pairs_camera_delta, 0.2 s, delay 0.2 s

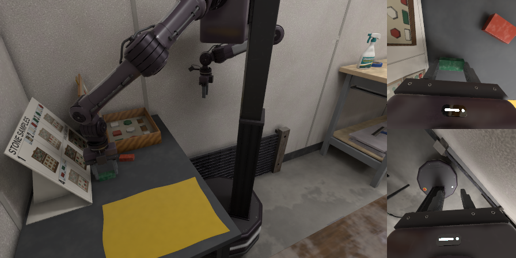R 69 -205 1294, 1 86 50, 29 -48 83, 44. L -337 172 846, 1 86 50, 92 -21 33, 59. Base. Camera 1393, -1 -86 -50

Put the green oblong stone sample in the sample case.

R: position x=+0 y=+0 z=+0 | L: position x=+3 y=-48 z=-5 rotation rx=+0.0 ry=-2.1 rz=-1.4 grip=-6 | base forward=+0 left=+0 turn_left=+0.0
